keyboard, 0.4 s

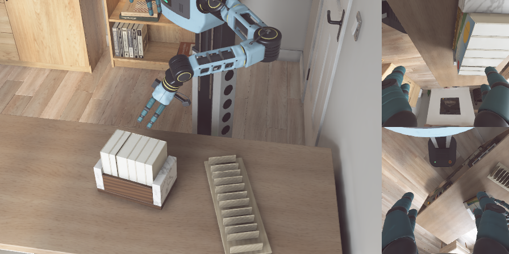R -166 793 1622, 0 100 0, 62 0 -79, 112, tips 19 -66 131, 19 66 131, -19 66 131, -19 -66 131. L -126 1016 1279, -45 88 18, -34 2 -94, 112, tips 19 77 124, 19 -78 124, -19 -77 125, -19 77 124. Base. Camera 1299, 0 65 76, 100 0 0

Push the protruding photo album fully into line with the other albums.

L> d2 w2
